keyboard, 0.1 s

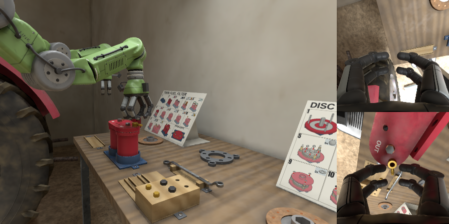R -110 135 736, 7 100 -4, 52 0 86, 24, tips 18 -20 131, 18 20 131, -18 20 130, -18 -20 130. L -367 77 1182, 0 100 -1, 33 0 -94, 15, tips 19 15 131, 18 -16 131, -18 -15 131, -18 16 131. Base. Camera 1109, 0 14 99, 100 -2 0

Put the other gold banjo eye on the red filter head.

R> d11 s16 e2 x1
